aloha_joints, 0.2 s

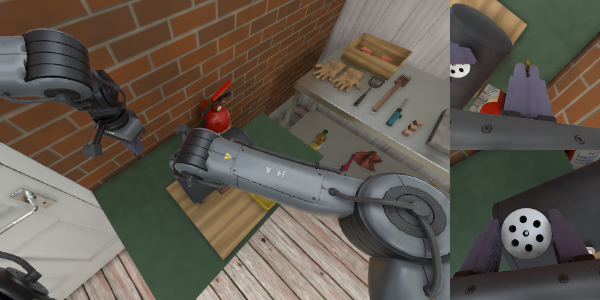R joints 95 -14 -98 85 -57 -18 -47, 422 268 255, 33 44 -84, 80 -60 0, 56. L joints -15 122 18 128 -70 24 148, 360 380 343, 0 0 -100, -10 99 0, 3. Torso joints 558. Base. Camera 221 30 796, 47 23 -85, 44 -90 0
[-0.257, 2.136, 0.321, 2.239, -1.228, 0.428, 2.581, 0.03, 1.656, -0.237, -1.718, 1.491, -0.998, -0.314, -0.820, 0.60, 0.558, 0.000, 0.000, 0.000]

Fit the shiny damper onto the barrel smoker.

[-0.257, 2.136, 0.321, 2.239, -1.228, 0.428, 2.581, 0.00, 1.641, -0.238, -1.733, 1.487, -0.982, -0.324, -0.829, 0.49, 0.558, 0.000, 0.000, 0.000]
